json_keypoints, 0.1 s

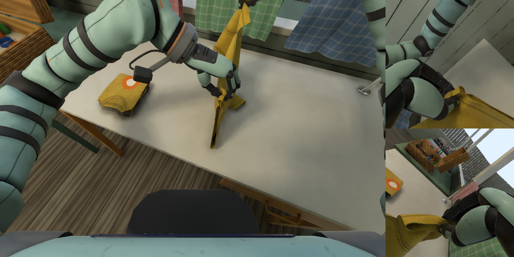R 568 -131 1157, 15 24 -96, 49 82 29, 0, tips 13 39 102, 19 49 105, 4 47 104. L 350 -61 1086, -5 -28 -96, 20 94 -28, 0, tips 12 -38 101, 15 -50 105, 3 -47 104. Base. Head 0 54. Camera 130 -1 1350, 47 0 -88, 0 -100 0
{"right": {"points": [550.5, -160.0, 1272.4, 563.5, -139.0, 1154.5, 573.4, -122.5, 1160.2], "thumb": [13.4, 39.4, 101.6], "index": [18.9, 49.2, 105.5], "middle": [3.9, 46.9, 104.2]}, "left": {"points": [356.5, -28.0, 1200.7, 352.0, -52.1, 1082.8, 347.9, -70.9, 1088.5], "thumb": [12.5, -38.2, 101.2], "index": [15.0, -50.3, 104.6], "middle": [3.5, -47.1, 103.8]}, "base": [0.0, 0.0, 0.000], "head": [0.000, 0.950]}

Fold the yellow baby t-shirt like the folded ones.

{"right": {"points": [557.2, -139.4, 1251.4, 569.1, -119.5, 1133.2, 579.4, -102.8, 1138.8], "thumb": [17.2, 62.1, 88.3], "index": [16.1, 28.0, 95.2], "middle": [4.3, 37.6, 99.2]}, "left": {"points": [361.1, -13.2, 1180.2, 357.0, -33.2, 1061.5, 352.9, -52.1, 1066.6], "thumb": [16.5, -60.1, 88.6], "index": [16.8, -30.5, 95.7], "middle": [4.1, -40.1, 99.8]}, "base": [-0.2, 0.0, 0.000], "head": [0.002, 0.948]}
